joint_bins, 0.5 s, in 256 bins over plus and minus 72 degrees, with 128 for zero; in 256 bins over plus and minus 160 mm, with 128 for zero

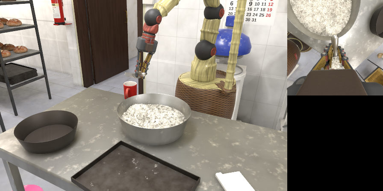R joints -23 -11 30 105 -7 43 -65, 505 175 1150, 25 1 -97, 97 4 25, 18. Torso joints 264. Camera 808 1249 1550, -26 -87 -42, -96 29 -1

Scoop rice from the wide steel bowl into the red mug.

129 128 129 129 128 127 127 0 128
